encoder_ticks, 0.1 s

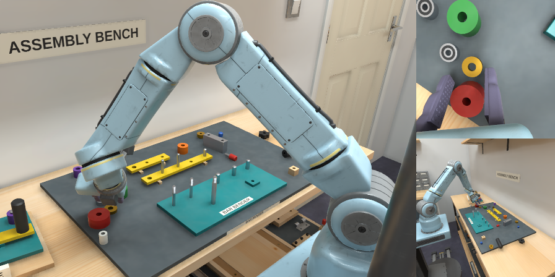R joints -25 43 14 108 -79 54 -60, 539 212 61, 37 -38 -85, -72 -70 0, 42. Torso joints 497. Base. Camera -161 614 622, 64 -63 -44, -68 -73 5
1762,2536,2205,3271,1146,2664,1363,42,497,0,0,2048

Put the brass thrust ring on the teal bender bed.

1762,2541,2205,3264,1147,2666,1361,42,497,0,0,2048
